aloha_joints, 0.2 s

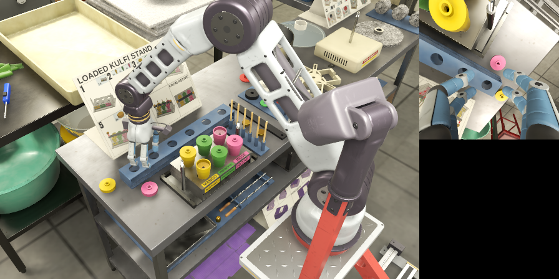R joints -19 34 105 0 41 -103, 746 179 130, -1 0 -100, -54 84 0, 50, tips 18 -33 146, 18 33 147, -18 33 147, -18 -33 146. Torso joints 503. Camera 36 609 992, 51 -50 -70, -70 -72 0
[-0.333, 0.600, 1.834, 0.003, 0.714, -1.806, 0.40, 0.018, -0.033, 0.146, 0.018, 0.033, 0.147, -0.018, 0.033, 0.147, -0.018, -0.033, 0.146, 0.503]

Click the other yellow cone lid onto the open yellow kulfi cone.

[-0.383, 0.710, 1.685, 0.008, 0.745, -1.899, 0.40, 0.018, -0.033, 0.146, 0.018, 0.033, 0.147, -0.018, 0.033, 0.147, -0.018, -0.033, 0.147, 0.503]
